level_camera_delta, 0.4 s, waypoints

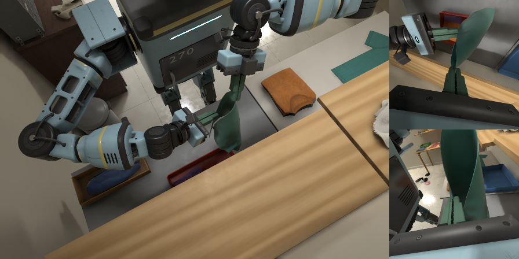R 18 693 325, 72 41 56, 61 0 -79, 2. L 77 573 327, -10 84 -53, 90 30 31, 2. Base. Camera 1045, -5 93 37, 100 6 0

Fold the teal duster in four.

R500500500500500500501 L500500500500500500501 B500500500
